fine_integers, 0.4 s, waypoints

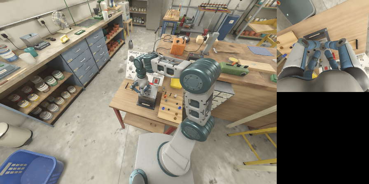R 447 226 185, 0 0 -100, 96 27 0, 25, tips 0 -23 158, 21 0 157, 0 21 157, -23 0 158. Base. Camera 13 175 748, 60 10 -80, 16 -99 0
44723,22558,18541,18999,24975,6,2521,0,-2343,15800,2110,0,15690,0,2078,15657,-2305,0,15787,0,0,0

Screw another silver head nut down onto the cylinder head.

44726,22557,18228,19034,24948,20,3130,0,-2621,15744,2489,0,15704,0,2480,15739,-2514,0,15730,-2,1,0
